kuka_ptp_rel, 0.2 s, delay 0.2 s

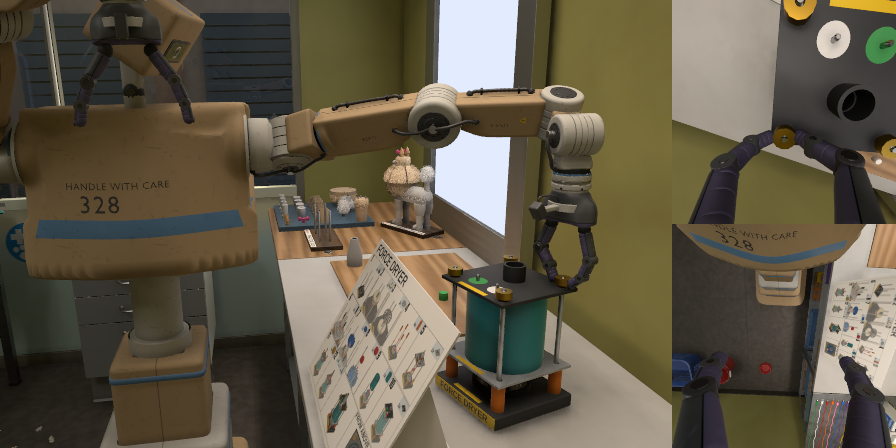R joints 152 -18 -127 47 49 107 -168, 282 46 524, 0 0 -100, 0 100 0, 126, tips 0 -74 146, 0 74 147. L joints -60 126 -47 25 72 67 -151, 322 709 241, 1 1 -100, -92 -40 -1, 20, tips 0 19 146, 0 -17 147. Torso joints 532. Base. Camera 1141 190 576, -95 16 -26, 17 99 -2

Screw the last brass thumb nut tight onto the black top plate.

L: PTP_REL {A1 0.14, A2 -0.02, A3 0.17, A4 0.14, A5 -0.20, A6 0.22, A7 -0.31}
L: GRIP(36.7)
L: SET_thumb({thumb_x 0.0, thumb_y 4.4, thumb_z 0.0})
L: SET_index({index_x 0.0, index_y -5.9, index_z -0.8})
